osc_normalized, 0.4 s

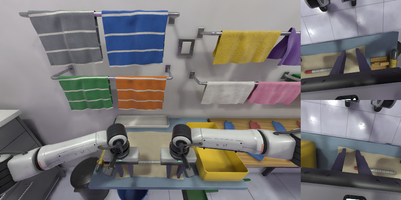R 414 -105 15, 0 0 -100, 1 100 0, 34. L 418 108 16, 1 -1 -100, 1 100 -1, 34. Base. Head 0 32. Camera 160 0 572, 85 0 -53, 0 -100 0

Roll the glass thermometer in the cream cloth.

[-0.005, 0.006, -0.026, 0.000, 0.000, 0.000, 0.56, 0.000, -0.006, -0.011, 0.000, 0.000, 0.000, 0.56, 0.000, 0.000, 0.000, 0.000, 0.000]
